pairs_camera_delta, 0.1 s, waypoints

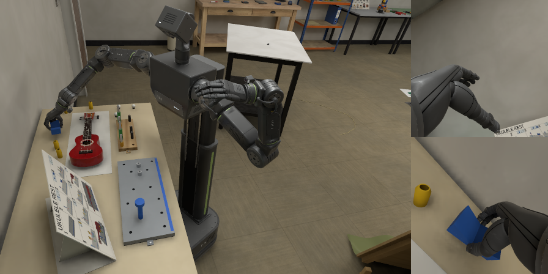R -830 -54 1607, -9 81 58, -90 18 -40, 41, tips 13 13 105, 20 66 105, 6 67 105, -8 33 50, -18 33 45. L -1 -121 873, -89 35 29, 42 37 83, 81, tips 13 10 103, 18 -89 104, 3 -90 105, -11 -90 102, -24 -88 86. Base. Camera 1844, 9 -81 -58

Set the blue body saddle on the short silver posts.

R: position x=+32 y=+13 z=-58 rotation rx=+1.6 ry=-12.9 rz=-9.3 grip=-14 thumb thumb_x=+3 thumb_y=+31 thumb_z=-9 index index_x=-2 index_y=-15 index_z=-2 middle middle_x=-1 middle_y=-15 middle_z=-4 ring ring_x=+0 ring_y=+1 ring_z=-1 little little_x=+0 little_y=+1 little_z=-1 | L: position x=+0 y=+1 z=+0 rotation rx=+0.2 ry=+0.4 rz=-0.1
